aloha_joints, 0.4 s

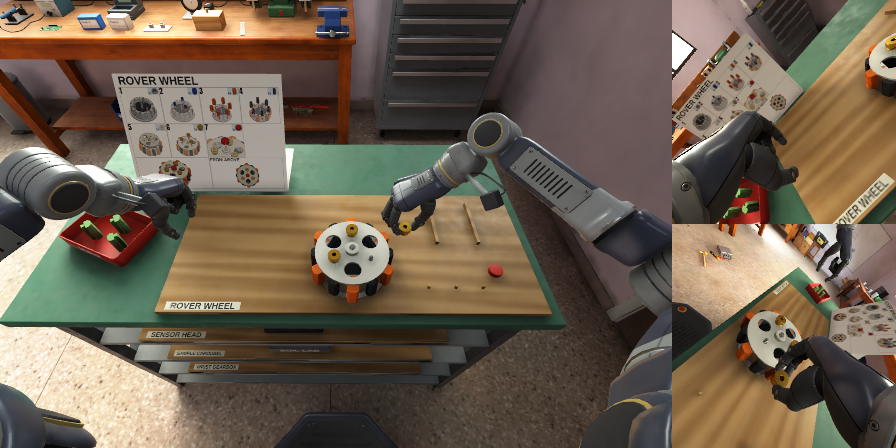R joints 44 73 -83 75 105 -77 -67, 503 -145 124, 0 -1 -100, -7 100 -1, 18, tips 15 29 124, 24 62 125, 6 62 124, -10 42 57, -22 42 51. L joints 79 83 -90 109 72 -57 18, 474 295 174, 0 0 -100, -96 26 0, 23, tips 15 -20 125, 15 -73 126, 7 -44 74, -10 -40 66, -21 -39 60. Torso joints 605. Base. Head 0 52. Camera 109 0 639, 61 0 -79, 0 -100 0
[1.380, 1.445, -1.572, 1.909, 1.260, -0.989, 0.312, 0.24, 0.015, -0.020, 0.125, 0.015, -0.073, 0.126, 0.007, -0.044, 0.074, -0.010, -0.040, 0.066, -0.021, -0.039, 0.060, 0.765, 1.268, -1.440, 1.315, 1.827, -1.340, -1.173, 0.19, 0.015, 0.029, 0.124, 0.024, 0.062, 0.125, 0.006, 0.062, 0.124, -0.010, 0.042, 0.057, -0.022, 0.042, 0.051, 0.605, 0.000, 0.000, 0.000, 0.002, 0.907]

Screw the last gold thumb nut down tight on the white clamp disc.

[1.382, 1.446, -1.570, 1.911, 1.263, -0.990, 0.312, 0.24, 0.015, -0.020, 0.125, 0.014, -0.073, 0.126, 0.006, -0.043, 0.074, -0.010, -0.040, 0.066, -0.021, -0.039, 0.060, 0.481, 1.322, -1.445, 1.098, 1.928, -1.684, -1.724, 0.04, 0.017, 0.046, 0.119, 0.022, 0.053, 0.122, 0.006, 0.056, 0.123, -0.010, 0.043, 0.056, -0.022, 0.042, 0.051, 0.604, 0.000, 0.000, 0.000, 0.003, 0.907]
